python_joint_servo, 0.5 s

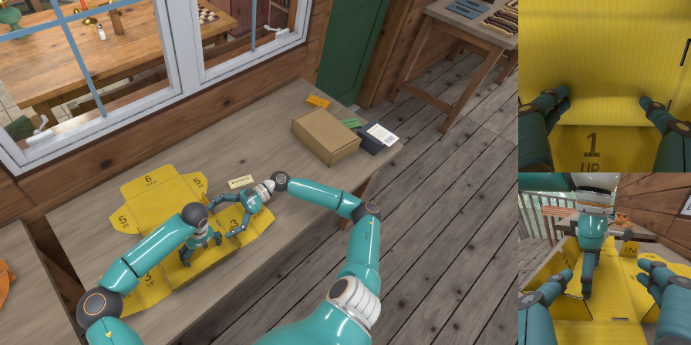R joints 64 76 -24 102 -34 52 -172, 533 -134 101, 9 97 -21, 98 -5 18, 92, tips 0 -55 145, 12 54 147, -12 55 147. L joints 128 35 -78 87 -84 90 -13, 511 -44 18, 1 1 -100, -6 -100 -1, 100, tips 0 59 145, 12 -58 146, -12 -58 146. Torso joints 270. Base. Camera 74 113 1006, 47 -40 -79, -61 -79 4
right.servo_j([1.118, 1.319, -0.425, 1.786, -0.594, 0.914, -3.002])
right.gripper.move(0.092)
right.move_thumb(0.000, -0.055, 0.145)
right.move_index(0.012, 0.054, 0.147)
right.move_middle(-0.012, 0.055, 0.147)
left.servo_j([2.235, 0.610, -1.364, 1.516, -1.465, 1.567, -0.231])
left.gripper.move(0.100)
left.move_thumb(0.000, 0.059, 0.145)
left.move_index(0.012, -0.058, 0.146)
left.move_middle(-0.012, -0.058, 0.146)
torso.move(0.270)
base.move(0.000, 0.000, 0.000)

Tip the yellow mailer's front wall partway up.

right.servo_j([1.140, 1.242, -0.407, 1.711, -0.657, 0.984, -3.006])
right.move_index(0.012, 0.055, 0.146)
left.servo_j([2.226, 0.599, -1.380, 1.509, -1.474, 1.568, -0.235])
left.gripper.move(0.085)
left.move_thumb(0.000, 0.053, 0.147)
left.move_index(0.012, -0.057, 0.147)
left.move_middle(-0.012, -0.053, 0.147)
torso.move(0.269)
